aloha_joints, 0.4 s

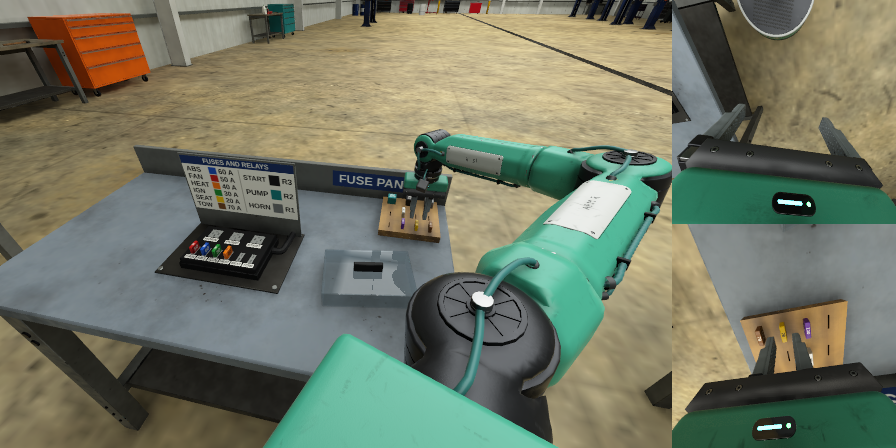R joints 83 112 -94 87 -87 80 -135, 267 -803 74, 1 0 -100, 94 34 1, 24. L joints 128 39 -98 108 -57 97 -111, 479 147 372, 0 0 -100, 0 100 0, 110. Torso joints 622. Base. Head -58 37. Camera 99 -76 577, 42 -68 -61, -85 -53 0
[2.226, 0.676, -1.702, 1.879, -1.001, 1.688, -1.937, 1.00, 1.449, 1.952, -1.632, 1.521, -1.515, 1.389, -2.355, 0.22, 0.622, 0.000, 0.000, 0.000, -1.016, 0.649]

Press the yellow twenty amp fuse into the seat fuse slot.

[2.226, 0.676, -1.702, 1.879, -1.001, 1.688, -1.937, 1.00, 1.432, 1.939, -1.695, 1.510, -1.503, 1.312, -2.359, 0.22, 0.622, 0.000, 0.000, 0.000, -1.016, 0.649]
